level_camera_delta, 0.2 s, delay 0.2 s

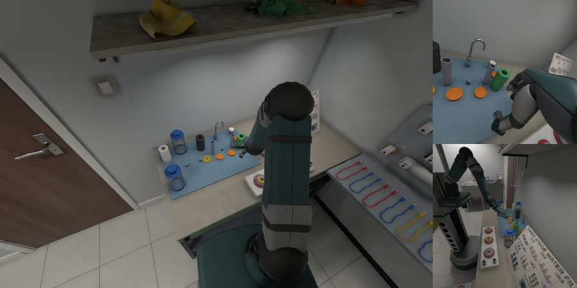R 143 741 597, -20 97 11, 31 -5 95, 37, tips 15 12 112, 15 82 113, 6 44 75. Base. Head -10 49. Camera 893, 0 75 66, 100 0 0

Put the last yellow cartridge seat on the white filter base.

R411492520497467489501t501499501i500500501m500500501 B500500500
